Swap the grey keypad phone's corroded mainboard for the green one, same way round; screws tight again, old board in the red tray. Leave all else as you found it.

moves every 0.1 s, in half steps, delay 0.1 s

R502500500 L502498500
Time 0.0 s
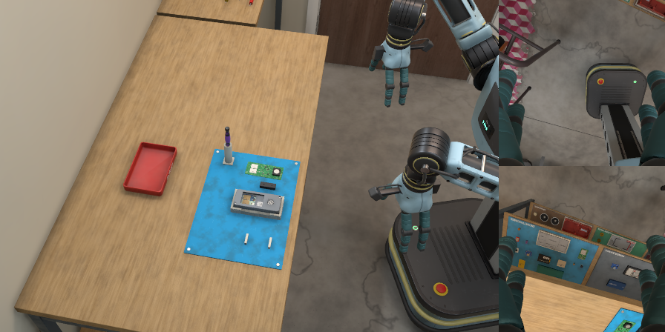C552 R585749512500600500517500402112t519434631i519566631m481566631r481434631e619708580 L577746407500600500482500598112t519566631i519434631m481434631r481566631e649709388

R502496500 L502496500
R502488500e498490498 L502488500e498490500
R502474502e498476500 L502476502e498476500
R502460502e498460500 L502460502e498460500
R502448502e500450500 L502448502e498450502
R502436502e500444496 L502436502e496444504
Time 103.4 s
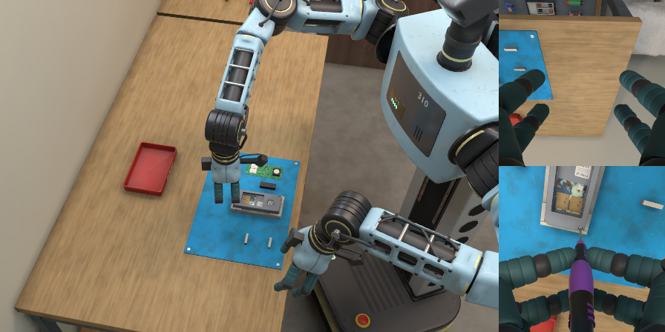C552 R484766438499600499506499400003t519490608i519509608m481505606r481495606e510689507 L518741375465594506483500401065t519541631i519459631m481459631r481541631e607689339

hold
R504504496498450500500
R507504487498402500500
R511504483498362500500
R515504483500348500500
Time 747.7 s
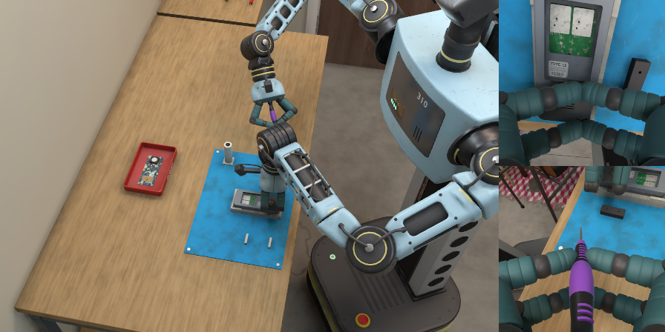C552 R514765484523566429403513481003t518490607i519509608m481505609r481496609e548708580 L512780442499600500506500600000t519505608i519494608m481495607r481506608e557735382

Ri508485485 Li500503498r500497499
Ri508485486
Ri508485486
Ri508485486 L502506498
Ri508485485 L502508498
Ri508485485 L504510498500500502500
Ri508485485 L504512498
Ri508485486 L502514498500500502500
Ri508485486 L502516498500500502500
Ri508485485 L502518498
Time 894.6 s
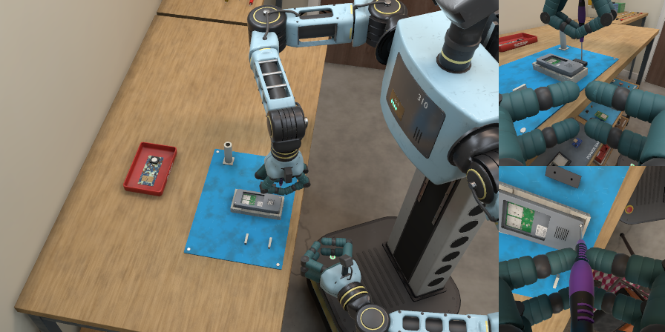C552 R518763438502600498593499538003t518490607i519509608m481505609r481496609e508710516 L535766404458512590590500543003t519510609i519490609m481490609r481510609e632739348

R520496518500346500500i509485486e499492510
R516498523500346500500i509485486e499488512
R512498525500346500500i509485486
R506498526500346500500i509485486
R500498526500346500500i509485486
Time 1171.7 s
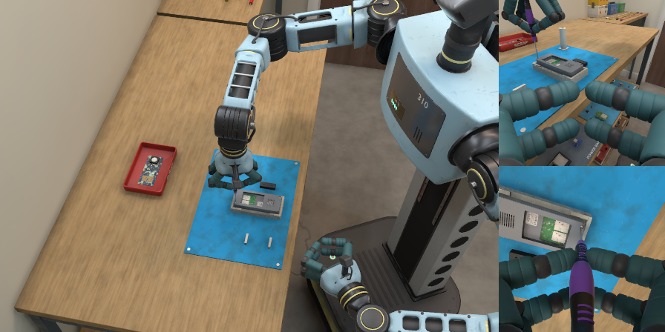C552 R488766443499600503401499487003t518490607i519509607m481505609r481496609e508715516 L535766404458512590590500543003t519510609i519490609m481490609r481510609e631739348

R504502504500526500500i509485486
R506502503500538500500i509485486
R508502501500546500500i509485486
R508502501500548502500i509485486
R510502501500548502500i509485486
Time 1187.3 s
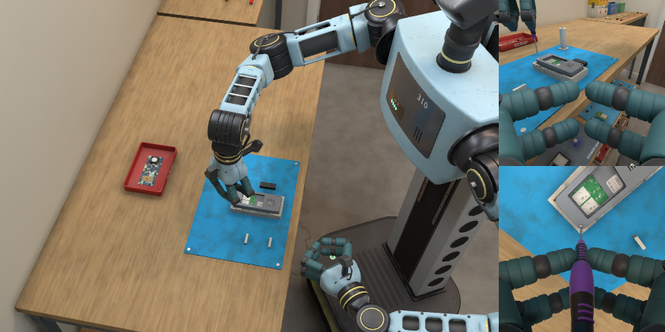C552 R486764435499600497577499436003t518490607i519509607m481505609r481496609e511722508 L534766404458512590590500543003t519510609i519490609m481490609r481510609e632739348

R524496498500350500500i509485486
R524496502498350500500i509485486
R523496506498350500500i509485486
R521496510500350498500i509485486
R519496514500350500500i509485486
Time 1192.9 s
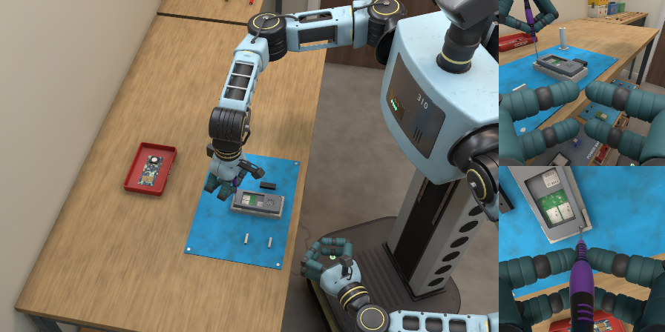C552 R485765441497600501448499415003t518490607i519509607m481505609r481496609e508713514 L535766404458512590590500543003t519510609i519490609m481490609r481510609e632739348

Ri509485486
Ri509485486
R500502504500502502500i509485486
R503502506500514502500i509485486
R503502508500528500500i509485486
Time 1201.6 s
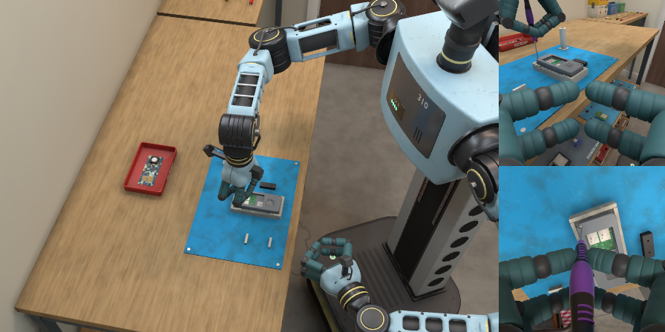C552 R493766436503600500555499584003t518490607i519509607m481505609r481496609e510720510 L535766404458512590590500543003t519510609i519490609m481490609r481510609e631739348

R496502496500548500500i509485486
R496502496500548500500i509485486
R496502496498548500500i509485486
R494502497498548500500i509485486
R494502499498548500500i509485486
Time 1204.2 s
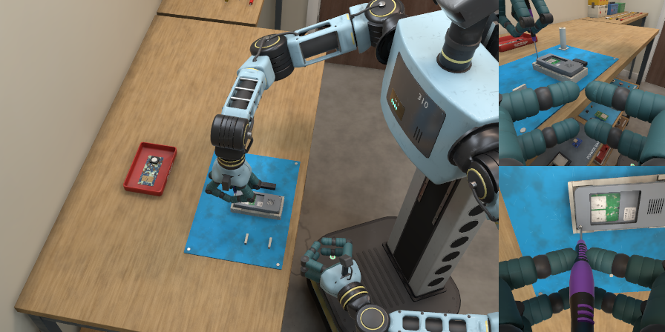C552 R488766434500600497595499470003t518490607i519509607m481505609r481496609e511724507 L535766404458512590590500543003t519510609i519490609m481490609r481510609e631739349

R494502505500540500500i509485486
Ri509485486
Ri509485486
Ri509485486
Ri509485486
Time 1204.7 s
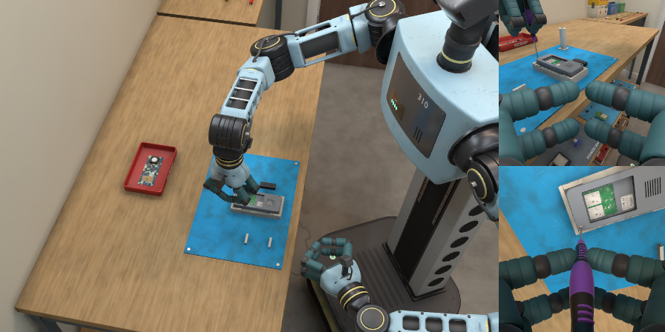C552 R487766434500600498588499453003t518490607i519509607m481505609r481496609e511724507 L535766404458512590590500543003t519510609i519490609m481490609r481510609e631739349

Ri509485486
Ri509485486
Ri509485486
Ri509485486
Ri509485486
R500502502498502500500i509485486
R498502504498514500500i509485486
R496502504498528502500i509485486
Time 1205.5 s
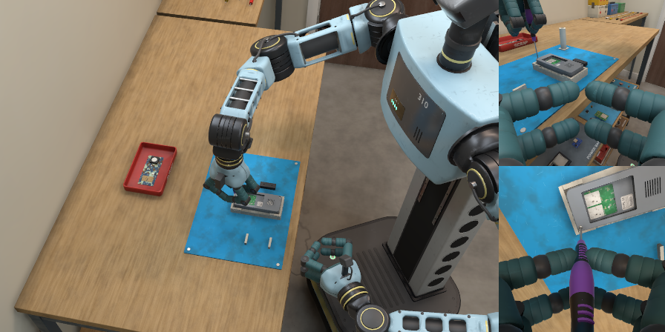C552 R487766434500600497588499453003t518490607i519509607m481505609r481496609e511724507 L535766404458512590590500543003t519510609i519490609m481490609r481510609e631739349

R497502506500538502500i509485486
R495502507500544500500i509485486
R495502509500546500500i509485486
R495502509498548500500i509485486
R495502509498548502500i509485486
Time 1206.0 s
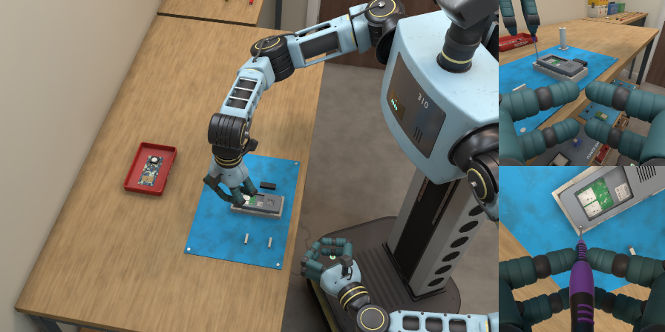C552 R486766435499600498572499431003t518490607i519509607m481505609r481496609e511725508 L535766404458512590590500543003t519510609i519490609m481490609r481510609e631739349

R497502508500548500500i509485486
R497502508500548500500i509485486
R497502508500548500500i509485486
R497502508500548500500i509485486
R497502510500548502500i509485486
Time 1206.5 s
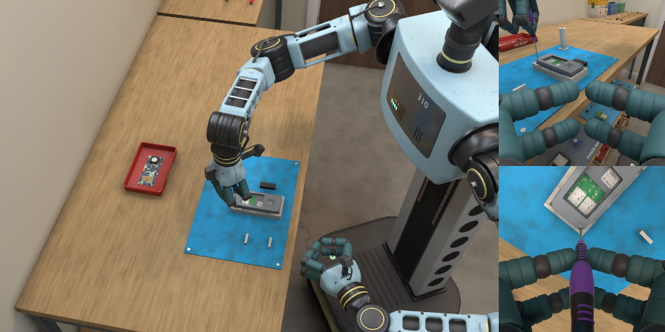C552 R485766436498600498546499411003t518490607i519509607m481505609r481496609e512726508 L535766404458512590590500543003t519510609i519490609m481490609r481510609e631739349

R497502510500548502500i509485486
R499502510500546502500i509485486
R499502508498534500500i509485486
R501502506498520500500i509485486
Ri509485486
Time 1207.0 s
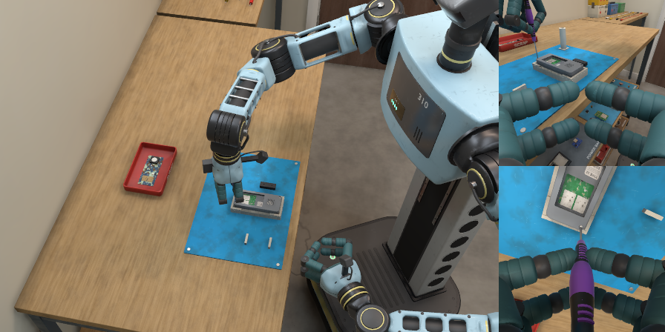C552 R484766437498600498517499402003t518490607i519509607m481505609r481496609e512727509 L535766404458512590590500543003t519510609i519490609m481490609r481510609e631739349

Ri509485486
Ri509485486
Ri509485486
Ri509485486
Ri509485486
Ri509485486
Ri509485486
Ri509485486
R500496502i509485486
R502490502i509485486
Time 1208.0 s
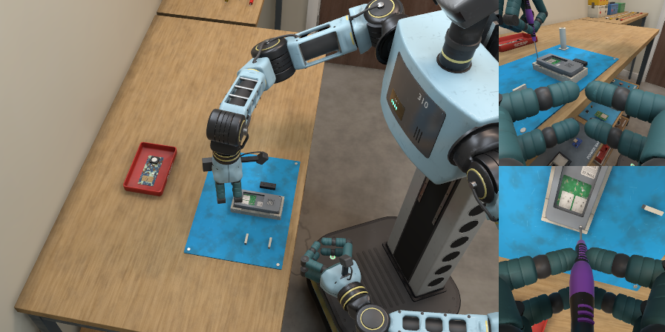C552 R484766438498600498515498401003t518490607i519509607m481505609r481496609e512727509 L535766404458512590590500543003t519510609i519490609m481490609r481510609e631739349

R502488500500488500500i509485486
R504490498500474500500i509485486
R505494493500438500500i509485486
R509496489500400500500i509485486
R513494485500370500500i509485486
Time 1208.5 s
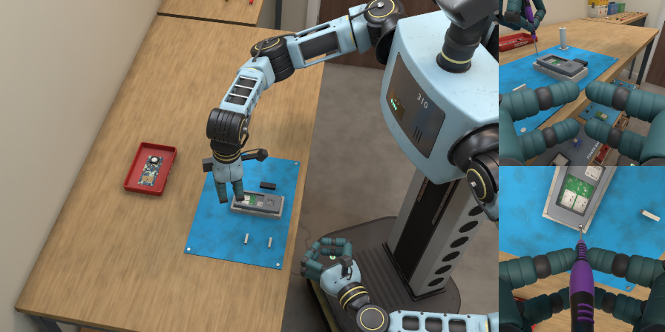C552 R485764437498600498534499406003t518490607i519509607m481505609r481496609e511725508 L534766404458512590590500543003t519510609i519490609m481490609r481510609e632739348

R517496486500356500500i509485486
R519496488498352500500i509485486
R522496494498350500500i509485486
R522496498498350500500i509485486
R524496504500350500500i509485486
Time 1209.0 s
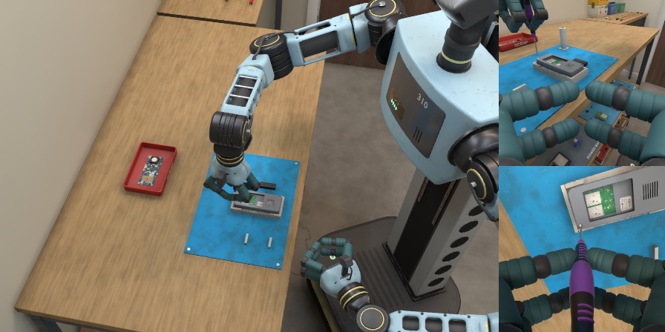C552 R488764434501600497597499477003t518490607i519509607m481505609r481496609e511722508 L534766404458512590590500543003t519510609i519490609m481490609r481510609e632739348

R525496508500350500500i509485486e498496504
R523496512500350500500i509485486
R520496516500350498500i509485486
R516496521500350500500i509485486
R512498523500350498500i509485486
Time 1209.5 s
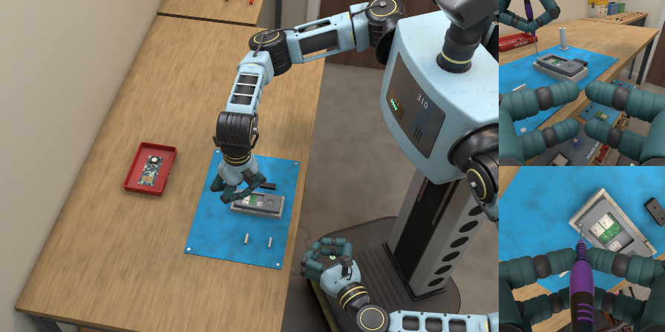C552 R492763435503600499569499573003t518490607i519509607m481505609r481496609e510720510 L534766404458512590590500543003t519510609i519490609m481490609r481510609e632739348

R508498525500350500500i509485486
R504500526500350498500i509485486
R498500526500350500500i509485486
R494498525498350498500i509485486
R490498523498350498500i509485486
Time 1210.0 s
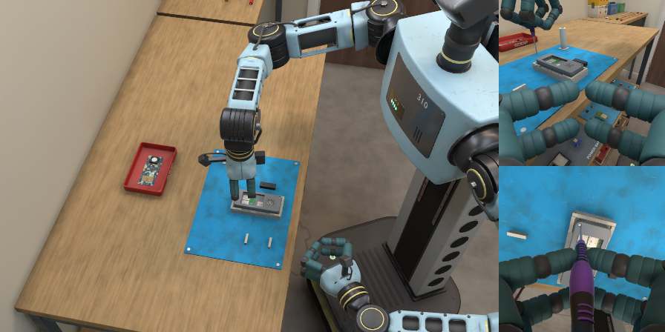C552 R493763440502600502472498596003t518490607i519509607m481505609r481496609e509717513 L534766404458512590590500543003t519510609i519490609m481490609r481510609e632739348

R486498519500350498500i509485486
R481498516500350500500i509485486
R479500512500350500500i509485486
R479498508498348500500i509485486
R478498504498348500500i509485486
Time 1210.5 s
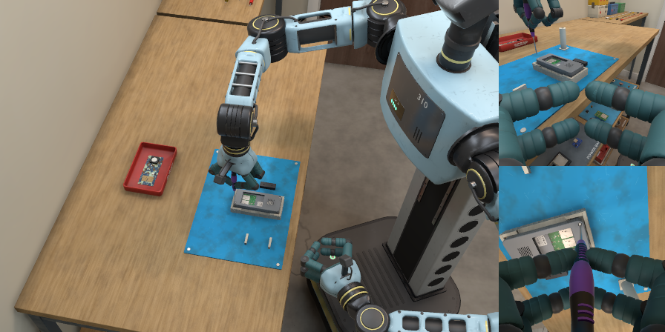C552 R490763443500600503403499524003t518490607i519509607m481505609r481496609e508715516 L534766404458512590590500543003t519510609i519490609m481490609r481510609e632739348

R478498498498350500500i509485486
R479500494500350500500i509485486
R483500487500352500500i509485486
R489500489500386500500i509485486
R493498495498432500500i509485486
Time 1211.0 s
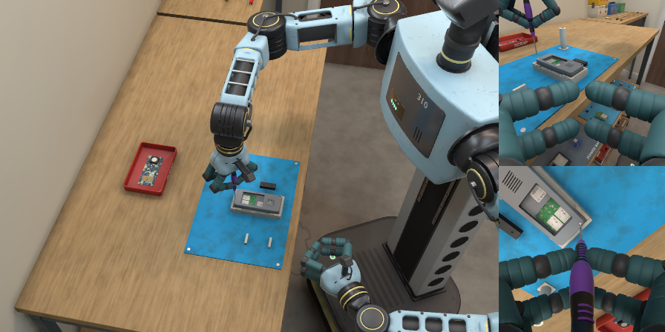C552 R485763442497600501430499428003t518490607i519509607m481505609r481496609e508712514 L534766404458512590590500543003t519510609i519490609m481490609r481510609e632739348

Ri509485486
Ri509485486
Ri509485486
Ri509485486
R502500502i509485486
R502504502i509485486
R504508502i509485486
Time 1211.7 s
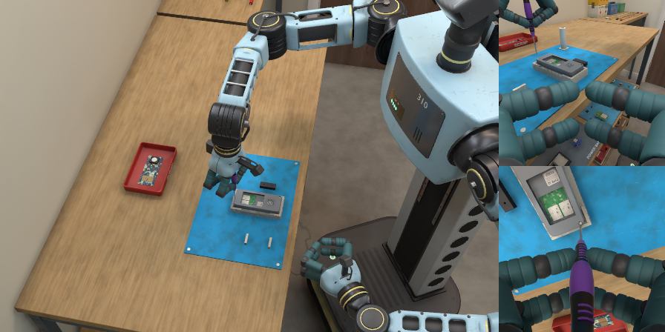C552 R485763441497600500446499416003t518490607i519509607m481505609r481496609e508712514 L534766404458512590590500543003t519510609i519490609m481490609r481510609e632739348

R504510502i509485486
R502510502i509485486
R502508502i509485486
Ri509485486
R502504502i509485486
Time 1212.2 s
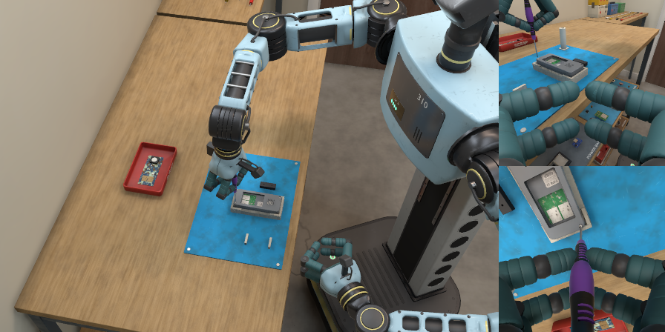C552 R485765441497600500446499416003t518490607i519509607m481505609r481496609e508713514 L534766404458512590590500543003t519510609i519490609m481490609r481510609e632739348

R502504502500498502500i509485486
Ri509485486
Ri509485486
R500502502500500500500i509485486
Ri509485486
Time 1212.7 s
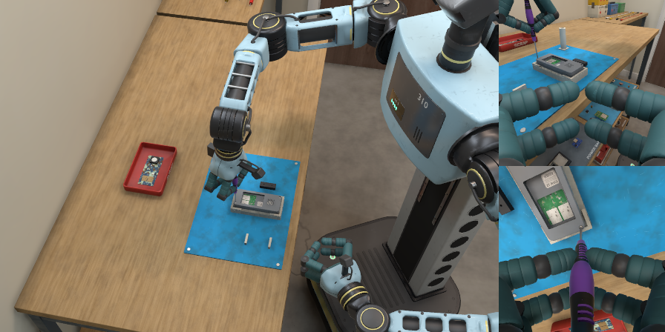C552 R485765441497600500447498415003t518490607i519509607m481505609r481496609e508713514 L535766404458512590590500543003t519510609i519490609m481490609r481510609e632739348

Ri509485486
Ri509485486
Ri509485486
Ri509485486
Ri509485486
Ri509485486
Ri509485486
Ri509485486
Ri509485486
Ri509485486
Ri509485486
Ri509485486
Ri509485486
Ri509485486
Ri509485486
Ri509485486
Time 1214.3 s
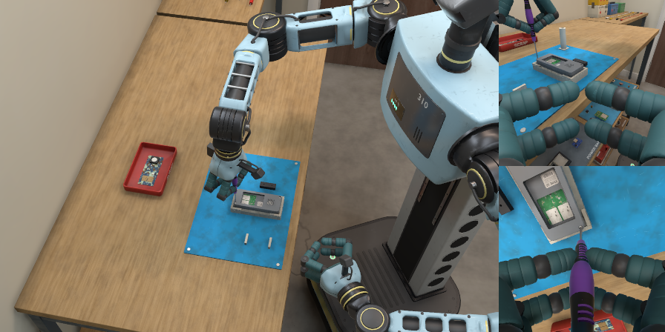C552 R485766441497600500447499415003t518490607i519509607m481505609r481496609e508713514 L535766404458512590590500543003t519510609i519490609m481490609r481510609e631739348

Ri509485486
R500498504i509485486
R500496504i509485486
Ri509485486
Ri509485486
R502500502i509485486
R502502502i509485486
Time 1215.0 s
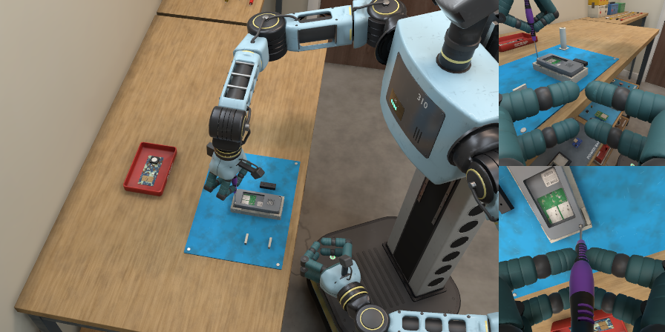C552 R485765441497600500446499416003t518490607i519509607m481505609r481496609e508713514 L534766404458512590590500543003t519510609i519490609m481490609r481510609e632739348

R502504502i509485486
Ri509485486
Ri509485486
Ri509485486
Ri509485486
Ri509485486
Ri509485486
Ri509485486
Ri509485486
Ri509485486
Ri509485486
Ri509485486
Ri509485486
Ri509485486
Ri509485486
Ri509485486
Ri509485486
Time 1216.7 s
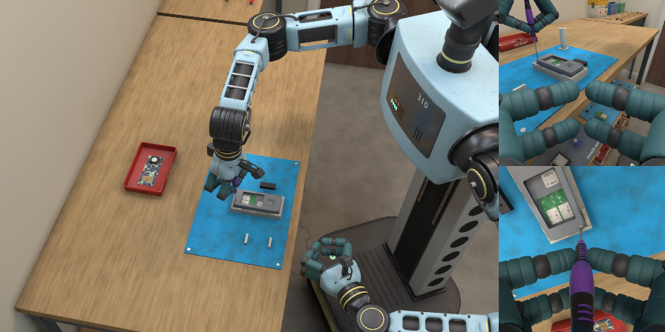C552 R485766441497600500447499416003t518490607i519509607m481505609r481496609e508713514 L535766404458512590590500543003t519510609i519490609m481490609r481510609e631739348

Ri509485486
Ri509485486
Ri509485486
Ri509485486
Ri509485486
Ri509485486
Ri509485486
Ri509485486
Ri509485486
Ri509485486
Ri509485486
Ri509485486
Ri509485486
Ri509485486
Ri509485486
R502502504500506500500i509485486
R503502506500520500500i509485486
R505502508500534500500i509485486
R505502508500544500500i509485486
R507502507500548500500i509485486
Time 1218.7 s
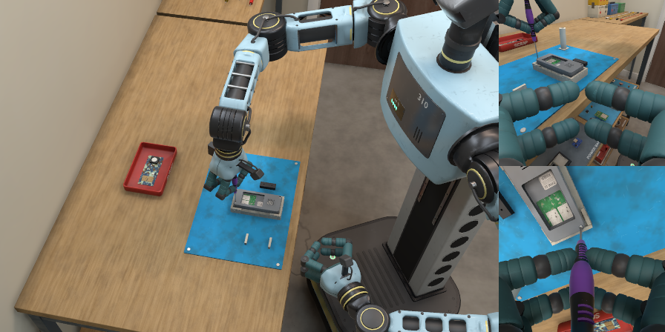C552 R485766441497600500437499422003t518490607i519509607m481505609r481496609e508714515 L535766404458512590590500543003t519510609i519490609m481490609r481510609e631739348

R507502507502548500500i509485486
R507502507502548500500i509485486
R507502507502548502500i509485486
R507502507500548502500i509485486
R507502507500548502500i509485486
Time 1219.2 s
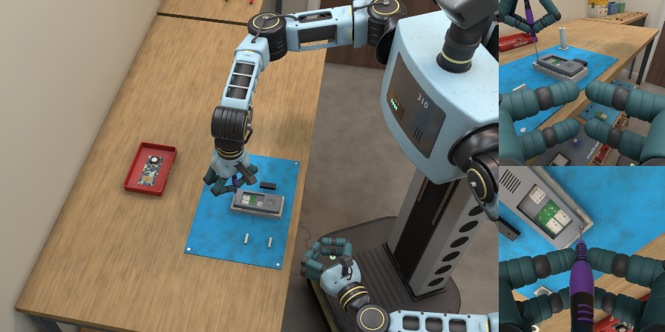C552 R486766442498600502415499447003t518490607i519509607m481505609r481496609e508714515 L535766404458512590590500543003t519510609i519490609m481490609r481510609e631739348

R509502507500548500500i509485486
R509502505500548500500i509485486
R509502505500548500500i509485486
R509502505500548500500i509485486
R507502505500542500500i509485486
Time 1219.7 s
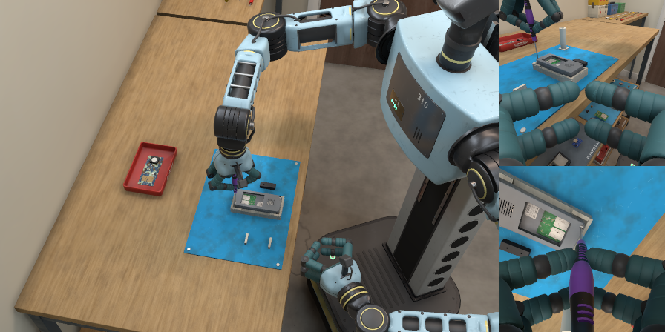C552 R488766443498600502403499477003t518490607i519509607m481505609r481496609e508715516 L535766404458512590590500543003t519510609i519490609m481490609r481510609e631739348

R504502504500528500500i509485486
Ri509485486
Ri509485486
Ri509485486
Ri509485486
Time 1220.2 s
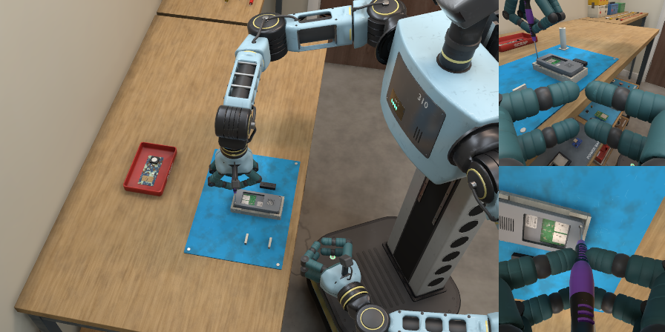C552 R489766443499600503400499492003t518490607i519509607m481505609r481496609e508715516 L535766404458512590590500543003t519510609i519490609m481490609r481510609e631739348

Ri509485486
Ri509485486
Ri509485486
Ri509485486
Ri509485486
Ri509485486
Ri509485486
Ri509485486
Ri509485486
Ri509485486
R502502502500510500500i509485486e502512496
R506502503500526500500i509485486e502514498
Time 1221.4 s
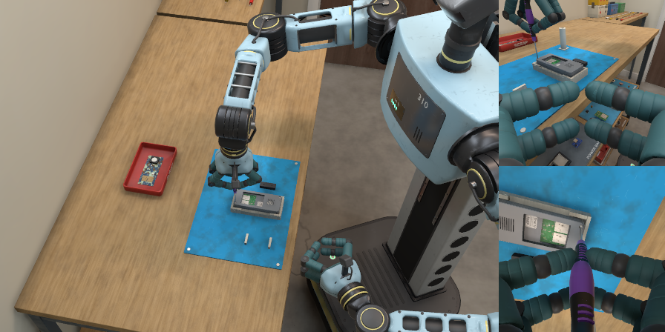C552 R489766443499600503400499493003t518490607i519509607m481505609r481496609e508715516 L535766404458512590590500543003t519510609i519490609m481490609r481510609e631739348

R508502503500538500500i509485486
R508502501500544500500i509485486
R508502501502546500500i509485486
R508502501502548500500i509485486
R510502501502548500500i509485486
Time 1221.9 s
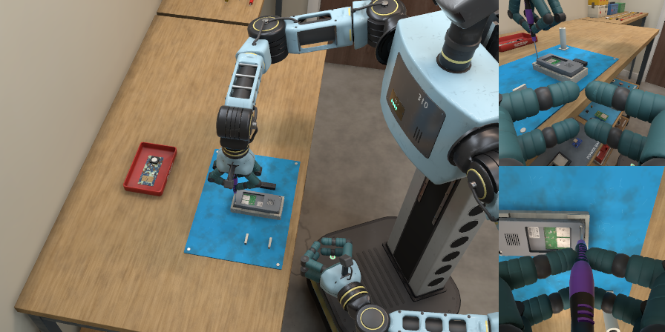C552 R490766443499600503402499522003t518490607i519509607m481505609r481496609e509717516 L535766404458512590590500543003t519510609i519490609m481490609r481510609e632739348

R510502499500548500500i509485486
R508502499500548500500i509485486
R508502499500548500500i509485486
R508502499500548500500i509485486
R508502499500548500500i509485486
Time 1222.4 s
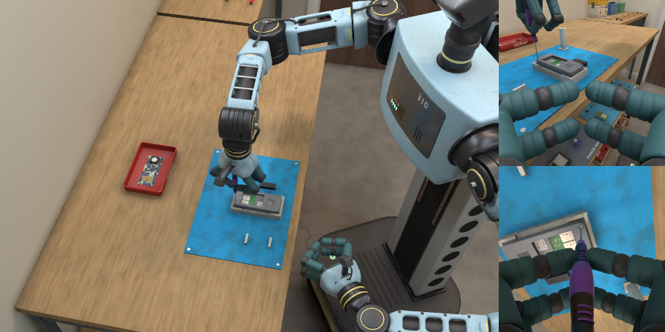C552 R492766442500600503415499552003t518490607i519509607m481505609r481496609e509718515 L535766404458512590590500543003t519510609i519490609m481490609r481510609e631739348

R506502497500548500500i509485486
R506502497500548500500i509485486
R506502497500538500500i509485486
R504502500i509485486
Ri509485486
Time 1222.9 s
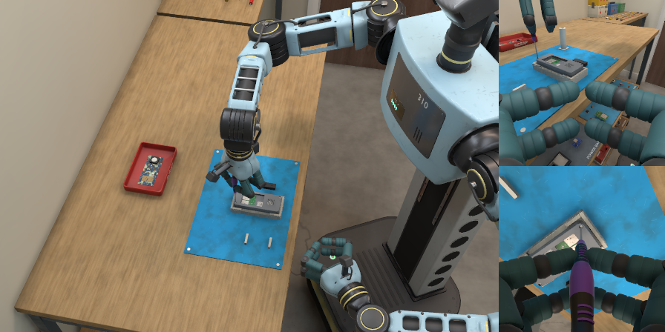C552 R493766442501600503433499574003t518490607i519509607m481505609r481496609e509718515 L535766404458512590590500543003t519510609i519490609m481490609r481510609e631739348

Ri509485486
Ri509485486
Ri509485486
Ri509485486
Ri509485486
Ri509485486
Ri509485486
Ri509485486
Ri509485486
Ri509485486
Ri509485486
Ri509485486
Ri509485486
Ri509485486
Ri509485486
Ri509485486
Ri509485486
Ri509485486
Ri509485486
Ri509485486
R500502502500504500500i509485486
R502502502500516500500i509485486
R504502500500530500500i509485486
